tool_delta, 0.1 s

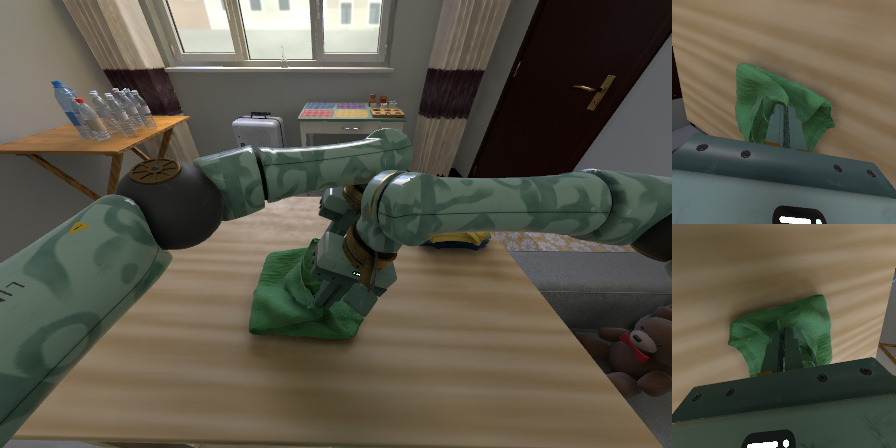R -19 330 210, -45 89 0, -89 -45 0, 5. L -16 331 345, -45 89 0, 89 45 1, 4. Base. Head 0 39. Camera 423, 0 63 78, 100 0 0

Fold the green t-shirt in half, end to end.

R500483509495500500499 L499517508505501500499 B500500500
